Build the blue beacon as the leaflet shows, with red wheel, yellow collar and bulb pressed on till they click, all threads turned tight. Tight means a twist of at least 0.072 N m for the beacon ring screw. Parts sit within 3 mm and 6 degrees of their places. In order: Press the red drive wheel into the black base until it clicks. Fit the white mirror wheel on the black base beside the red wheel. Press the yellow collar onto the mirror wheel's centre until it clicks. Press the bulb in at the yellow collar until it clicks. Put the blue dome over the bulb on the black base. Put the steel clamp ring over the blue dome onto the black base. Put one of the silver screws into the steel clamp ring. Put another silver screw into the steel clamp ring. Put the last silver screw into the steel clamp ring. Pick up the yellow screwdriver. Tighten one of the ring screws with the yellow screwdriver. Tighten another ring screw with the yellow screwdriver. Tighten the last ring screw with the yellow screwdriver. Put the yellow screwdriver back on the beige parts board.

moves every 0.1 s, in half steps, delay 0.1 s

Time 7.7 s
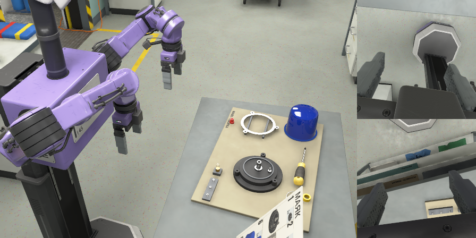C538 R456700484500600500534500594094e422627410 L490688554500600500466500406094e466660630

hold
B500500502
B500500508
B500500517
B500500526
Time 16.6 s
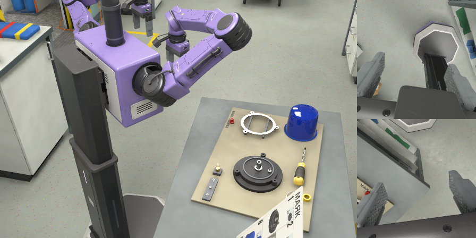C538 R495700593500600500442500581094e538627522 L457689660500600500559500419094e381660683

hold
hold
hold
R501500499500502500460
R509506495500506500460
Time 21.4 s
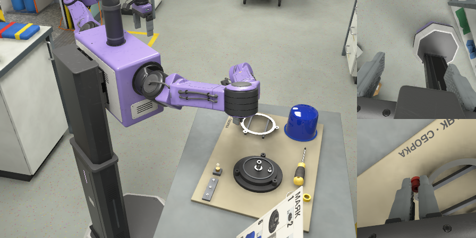C538 R554738549501600501574499567013e536661470 L457688660500600500558500419094e381660683

R534482367499538501500e385688402
R534484365499540501500e383660433
R536482355496544501500
R537482349496546501500
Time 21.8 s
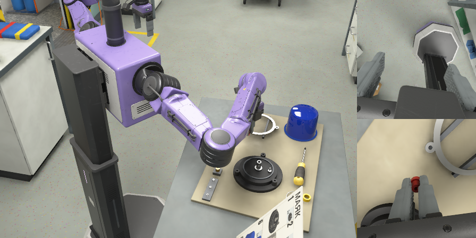C538 R559735532500600502584499553013e522684458 L457688660500600500558500419094e381660683

R540480346496544501500
R541480348496544501500
R541480351497542500500
R539482360497540500500
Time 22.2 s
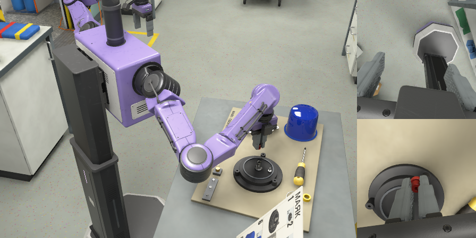C538 R566732508500600501595500532013e507694452 L457688660500600500558500419094e381660683

R535488374497536500500
R525504408497526500500
R516518446
R507520475
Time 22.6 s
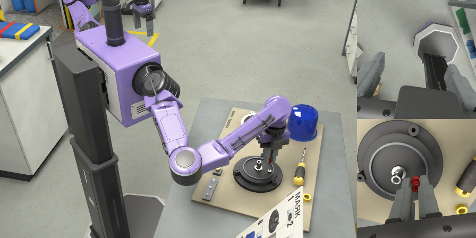C538 R571732489500600501599500513013e499694450 L457688660500600500558500419094e381660683

hold
hold
hold
hold
R499506499
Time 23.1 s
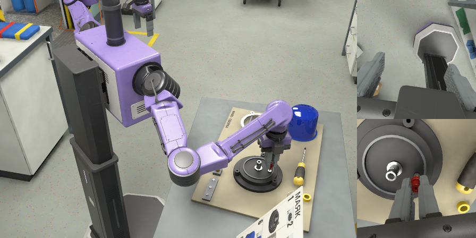C538 R571733488500600500599500513013e498695450 L457688660500600500558500419094e381660683

R499510499e497512503
R497512500
R499512501
R500512500
